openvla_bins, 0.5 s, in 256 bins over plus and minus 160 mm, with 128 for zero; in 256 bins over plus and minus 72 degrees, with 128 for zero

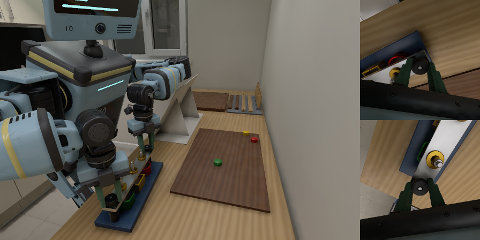R -181 207 508, 3 92 40, 89 -21 42, 30. L -126 104 739, 3 92 39, 78 -27 57, 31. Base. Camera 478, -3 -92 -39

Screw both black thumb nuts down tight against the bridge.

128 128 128 128 128 128 51 128 128 128 127 85 110 99 128 128 128
